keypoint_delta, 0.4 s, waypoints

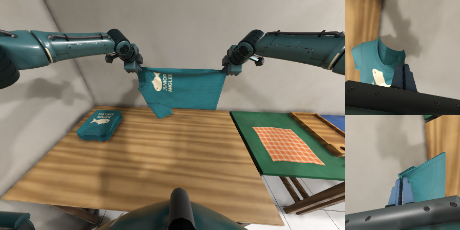R 268 192 598, 5 65 76, -4 76 -65, 5. L -175 190 626, 6 64 76, 4 -77 64, 4. Base. Head 3 39. Camera 1342, 0 63 78, 100 0 0

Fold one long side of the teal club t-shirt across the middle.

R498519482500504497501496503 L499520483499503497499496503 B500500500 E501500
